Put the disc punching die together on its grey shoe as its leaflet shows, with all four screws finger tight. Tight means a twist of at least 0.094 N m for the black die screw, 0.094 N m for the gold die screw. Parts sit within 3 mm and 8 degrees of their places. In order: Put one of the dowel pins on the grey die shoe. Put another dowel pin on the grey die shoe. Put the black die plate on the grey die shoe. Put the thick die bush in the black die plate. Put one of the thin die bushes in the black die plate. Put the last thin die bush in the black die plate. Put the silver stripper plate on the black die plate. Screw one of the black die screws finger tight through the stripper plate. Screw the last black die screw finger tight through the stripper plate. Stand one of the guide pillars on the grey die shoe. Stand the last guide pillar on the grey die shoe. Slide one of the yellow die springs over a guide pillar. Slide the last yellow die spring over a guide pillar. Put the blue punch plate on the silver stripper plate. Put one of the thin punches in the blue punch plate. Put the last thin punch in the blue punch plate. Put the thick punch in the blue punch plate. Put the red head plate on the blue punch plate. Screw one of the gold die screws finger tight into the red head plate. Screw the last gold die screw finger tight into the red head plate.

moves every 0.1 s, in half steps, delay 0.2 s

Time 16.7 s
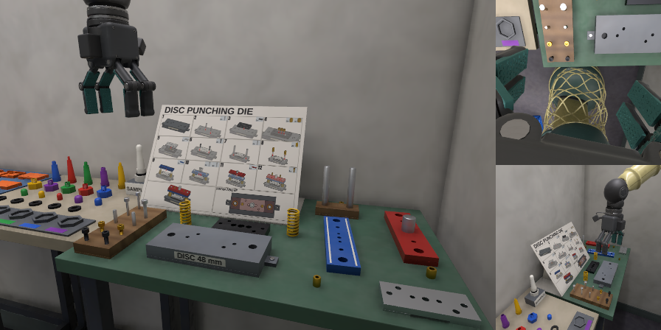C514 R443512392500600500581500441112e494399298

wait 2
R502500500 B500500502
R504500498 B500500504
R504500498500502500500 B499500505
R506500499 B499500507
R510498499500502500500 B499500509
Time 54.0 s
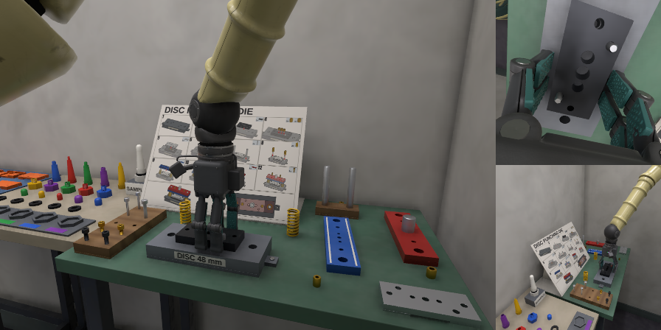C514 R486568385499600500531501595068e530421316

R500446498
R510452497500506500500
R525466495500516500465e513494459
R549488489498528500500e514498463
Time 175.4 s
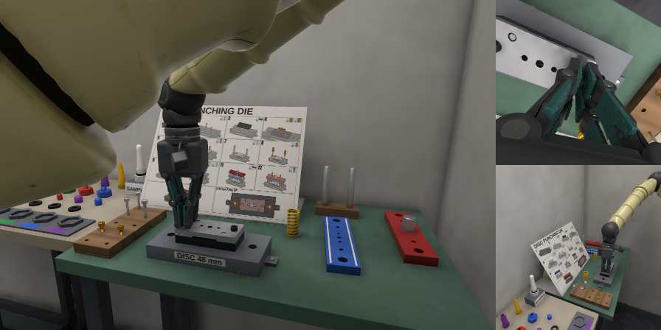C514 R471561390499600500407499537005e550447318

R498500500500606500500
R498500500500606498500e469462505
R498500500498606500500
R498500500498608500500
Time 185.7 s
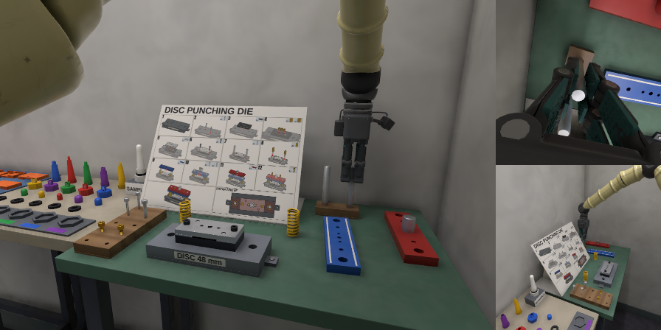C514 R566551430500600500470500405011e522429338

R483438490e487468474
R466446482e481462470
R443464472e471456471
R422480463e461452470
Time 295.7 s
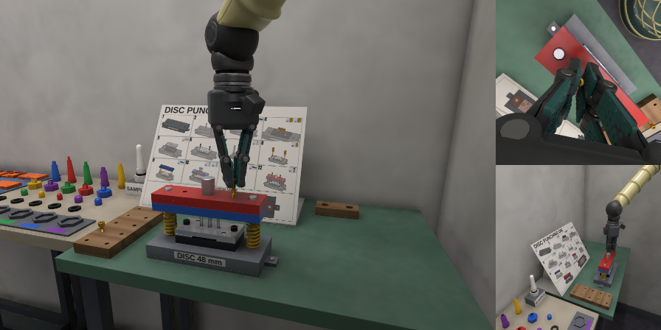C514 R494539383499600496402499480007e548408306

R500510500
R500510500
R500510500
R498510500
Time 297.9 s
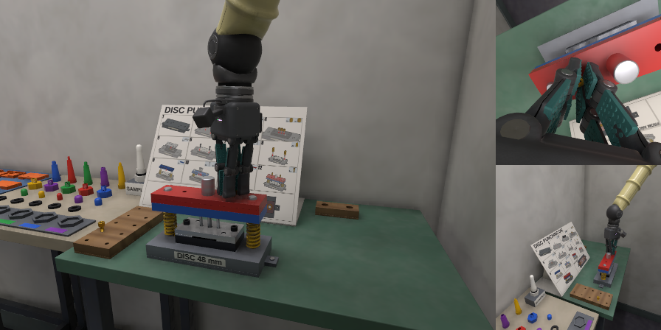C514 R494543383497600499455500589007e531393315

R498504498496616496500
R496504498496616496500
R496504498496614498500
R498504496496616498500
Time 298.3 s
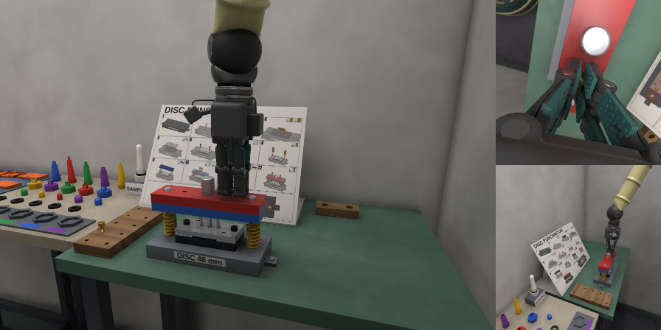C514 R494543383498600499539501592007e510382323

R498506496496616498500
R496506496496616498500
R496506496496616498500
R496506496494616497500
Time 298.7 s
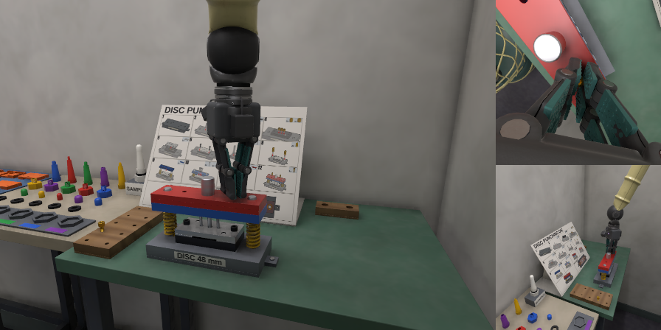C514 R495543383499600500596501529007e492377330

R496506496494614499500
R496506496496614500500
R496506496496616500500
R496508496496618500500
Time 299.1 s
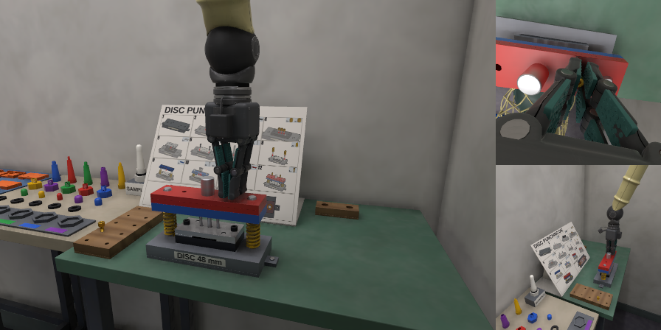C514 R495543383499600499584500446007e476375337

R496508498496616498500
R496508498496616498500e425516538
R496508498496616498500
R496508496496616500500
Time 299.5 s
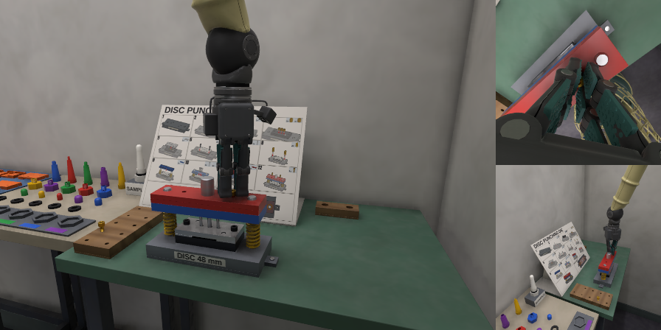C514 R495543383500600499501499400007e457377345

R496508496496616500500
R496508498496614498500
R496508498496606498500
R496508498496596498500
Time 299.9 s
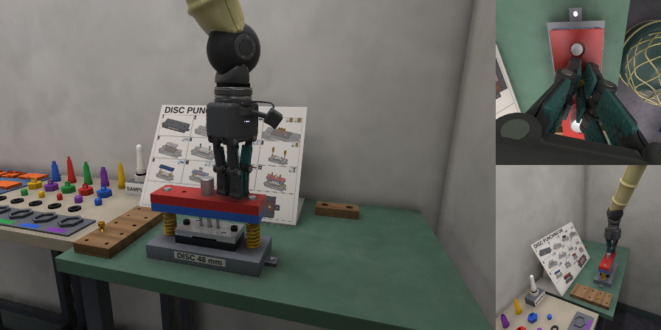C514 R495543382499600499432498427007e444381350

R496508496496590500500e455528521
R496508496498590500500e480518514
R496508496498590500500e495508508
R496508498496580500500e514498502
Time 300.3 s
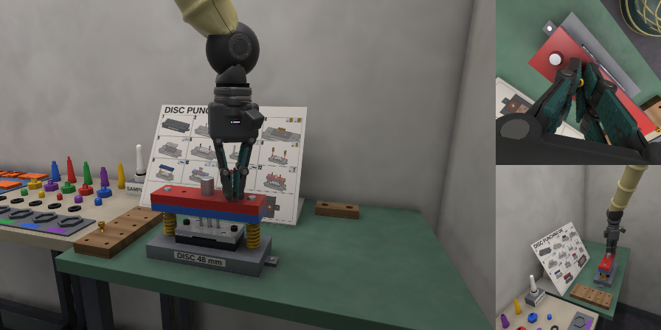C514 R495542383499600499400499490007e429388356

R496508498496566500512e523494496
R496508498498542500500e512498499
hold
R496508498498502502500
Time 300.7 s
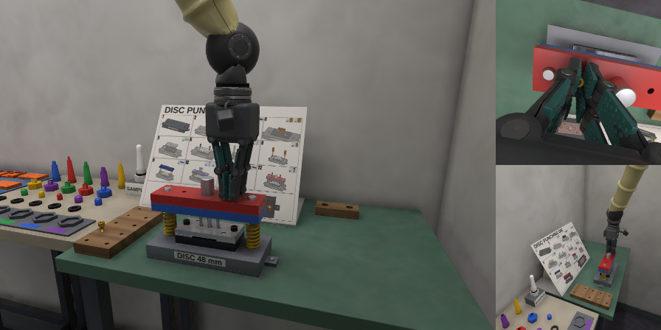C514 R495543383500600499411500546007e430387355

hold
hold
hold
hold
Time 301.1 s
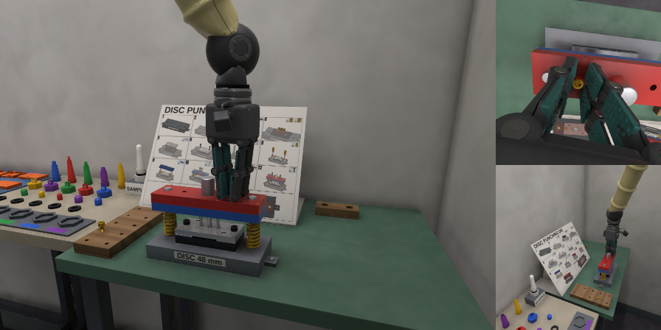C514 R495543383499600499412500547018e430387356

R496504498500476502500
R496504498500446502500
R498504498500416502500
R498504500500394504500
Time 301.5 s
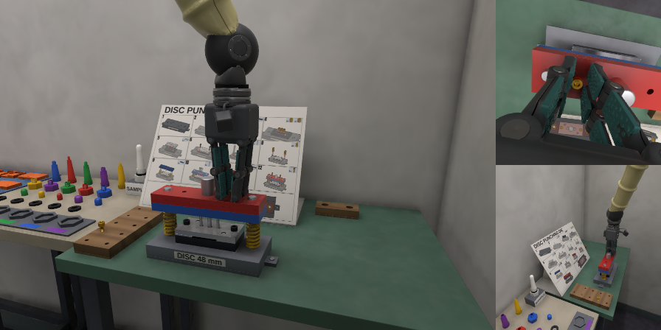C514 R494543382500600499407500537019e432386355

R498504500500384504500
R498502500500380504500
R496502500502380504500
R498502502502382504500
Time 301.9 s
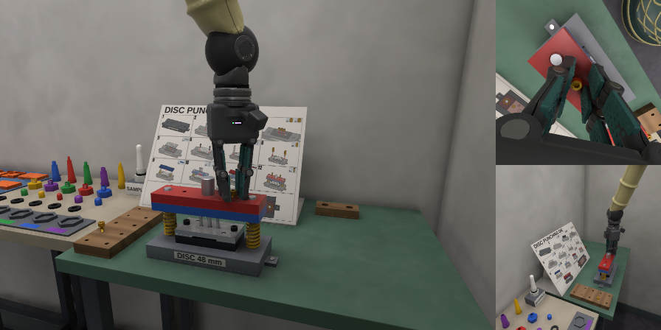C514 R495543382500600498408499462019e446380349

R498502500500382504500e584488471
R498500500500382502500
R498500500502384502500
R496500500502384502500
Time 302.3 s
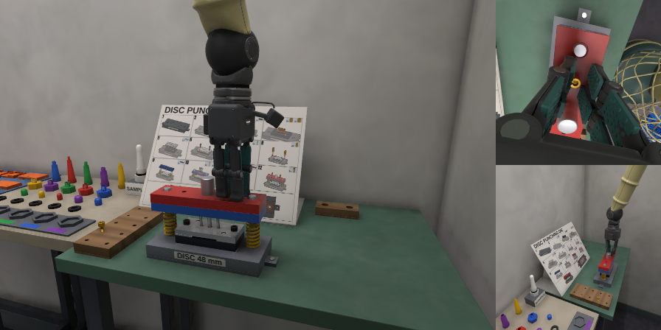C514 R495543382500600498482498402018e467376341

R496500500502382504500
R496500500502384504500
R502500502502384502500e578506470
R504500502500382502500
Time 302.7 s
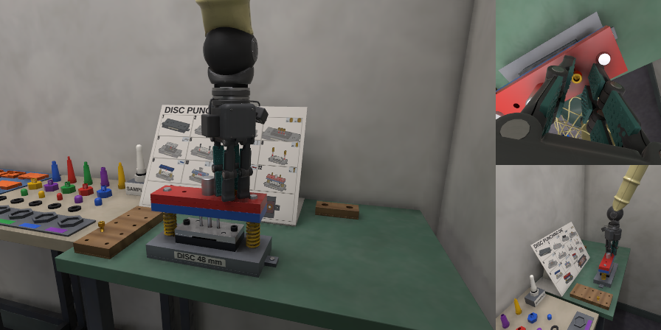C514 R494543382499600498555499416020e478376337

R500500500500384502500
R498498500502386502500
R500498500502384502500e585522463
R502498500502384502500
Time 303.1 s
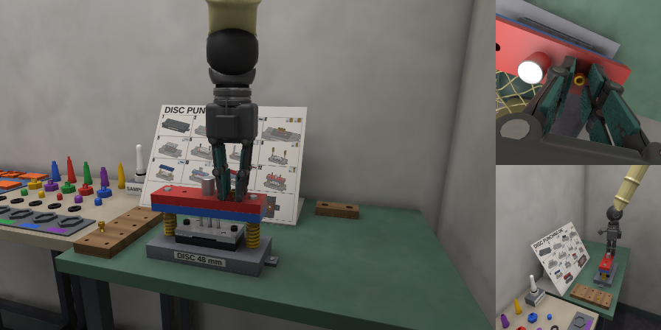C514 R494543382499600498599501488019e495378330

R502500500502386502500e593534462
R500498500502384500500e595542462
R500500502502384500500
R498502500502384502500
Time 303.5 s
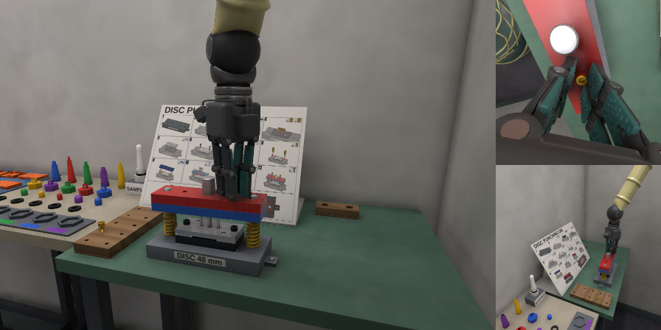C514 R495543382499600498573502569018e514384322

R500500500500386502500
R500498500500384502500e580560468
R500498500502386502500
R500500500502388502500e561556474
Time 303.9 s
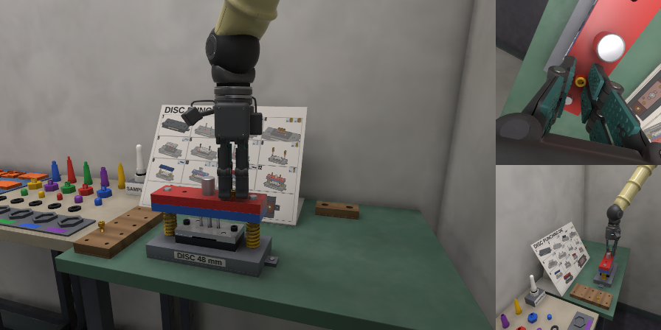C514 R494543382499600498483502599019e537398312

R500500500502390500500e553554480
R500502502500390500500
R500500500500390502500e542548484
R498500500500392502500e540548484
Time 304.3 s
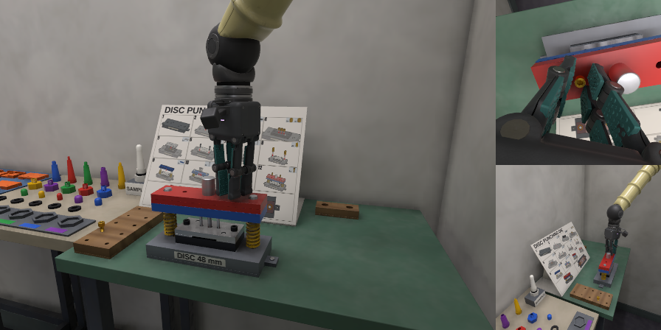C514 R495543382499600498416500554019e548409307

R498500500502406502500
R500500500502428500481
R498498500500454500500
R498500498500480500500
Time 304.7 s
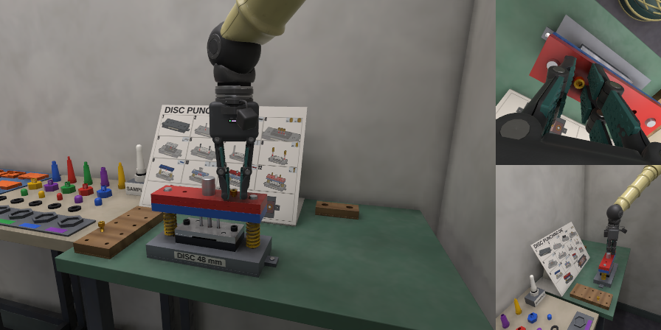C514 R495543382499600498401499488016e555417304

Re504508498
R498500498
hold
hold
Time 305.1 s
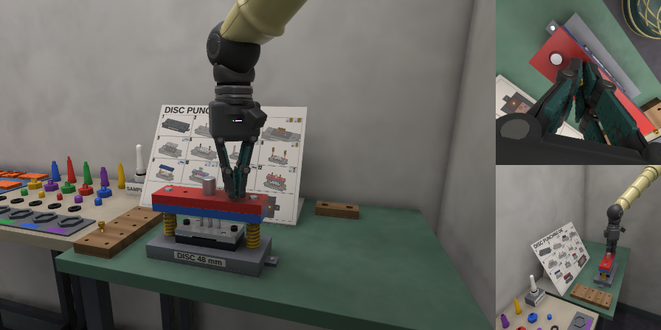C514 R495543382499600499402499479005e556418304

R498500500500524500500
R498500500498550500500
R498500500498578500500e479474510
R498500498498598498500
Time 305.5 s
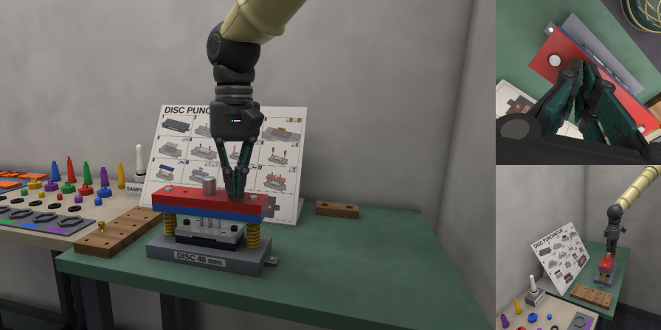C514 R495543382499600498400499496004e554416305

R498500498498604498500e466458516
R498502498498608498500
R498502500498610498500e455452521
R498502500498610498500
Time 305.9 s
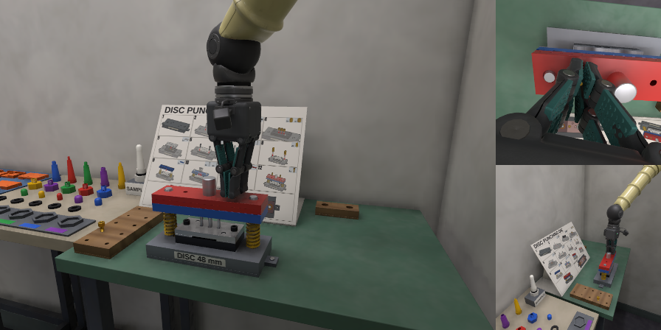C514 R495543382499600499419500558003e549410307

R498502500498612498500
R496502498498614498500e434446529
R496504498498612498500
R496504500498612498500
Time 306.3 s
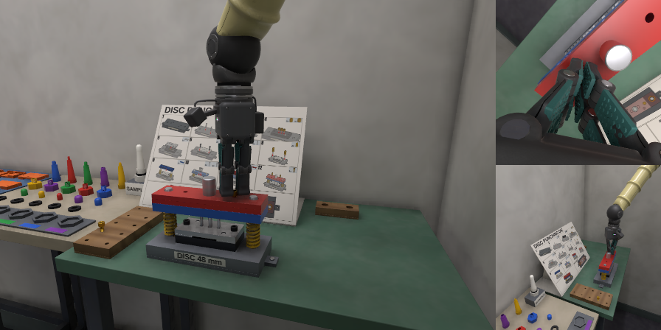C514 R495543382499600499499501600003e535396313

R496504500498612498500
R496504500498612498500
R496506498498612498500e411460541
R496506498498612498500
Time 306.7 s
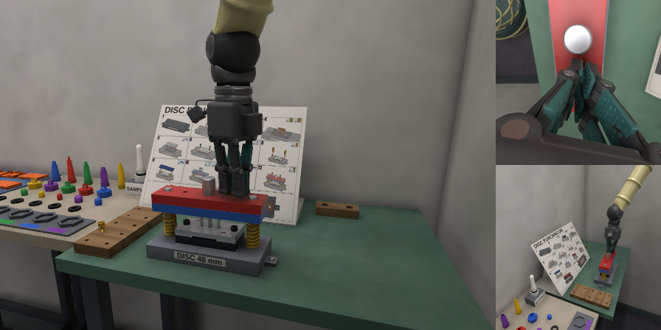C514 R495543382499600499566501575003e522388318

R496506498498614500500
R496506500498614498500
R496506500496612498500
R496506498496610500500
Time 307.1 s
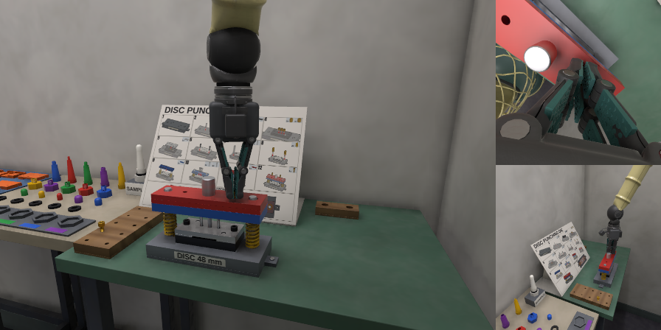C514 R495543382499600499600501500003e504380326

R496508498498614500500
R496508498498612498500e434496533
R496508498496612498500e438500533
R496508498496612500500e436502533
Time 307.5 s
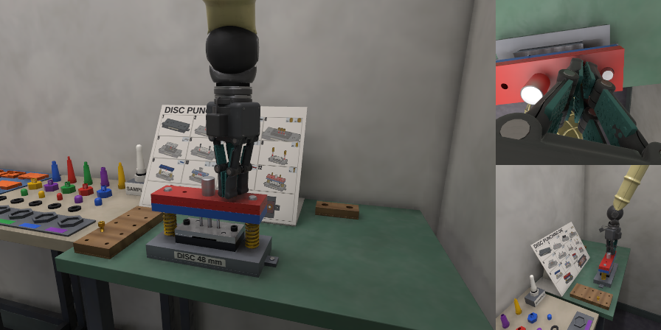C514 R495543382500600499558500419003e483376334

R496508498498612500500e434504533
R496508498498610498500e432508533
R496508500496610498500
R494508499496614500500
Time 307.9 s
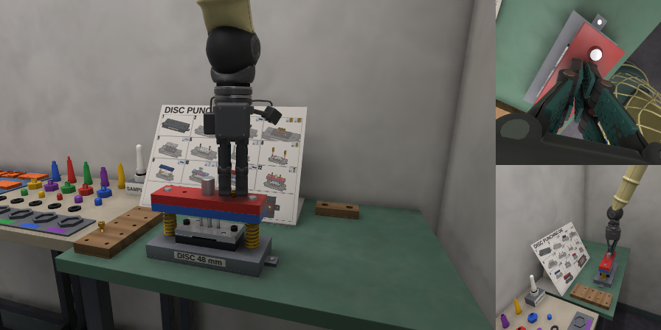C514 R495543382499600499479499402003e470376340

R494508497496612498500
R494508497496612498500
R494510497496612498500e423526538
R496510498496612498500e421530540
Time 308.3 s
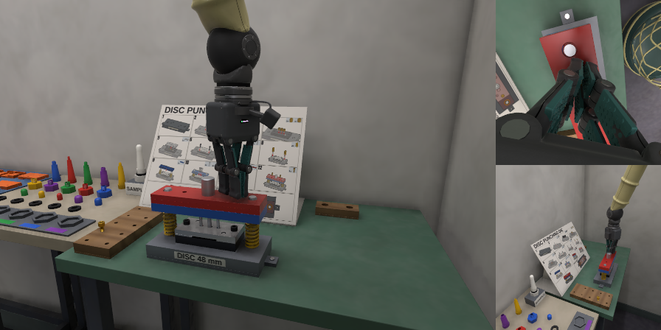C514 R495543382499600499419499442003e458377344

R496510498496612500500e415536541
R496510498496610500500e411544543
R496510498496594498500e422542536
R496510498496570498513e442536530
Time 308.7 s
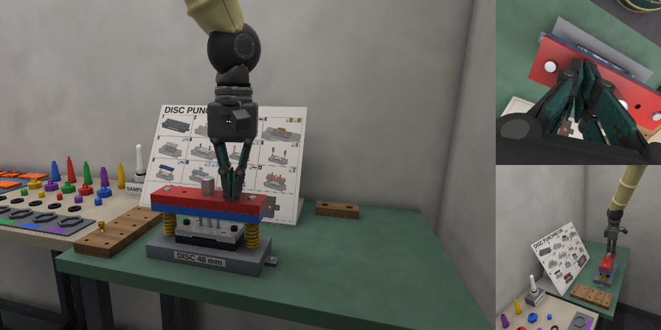C514 R495542382499600499402499522003e441382351

R496510498498540500500e466524520
Re487514513
R496512498498502500500
hold
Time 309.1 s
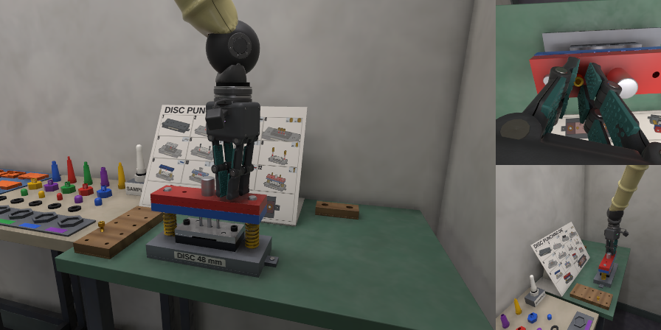C514 R495543382499600499421500561019e428389357

hold
hold
R498506500500476502500
R498506500500448504500
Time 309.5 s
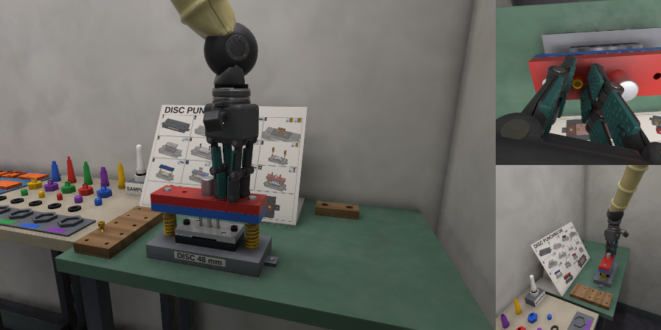C514 R494543382500600499421501562019e427389357

R498504500500420504500
R500504502500398504500e585466473
R498504504502386504500
R500504502502386504500
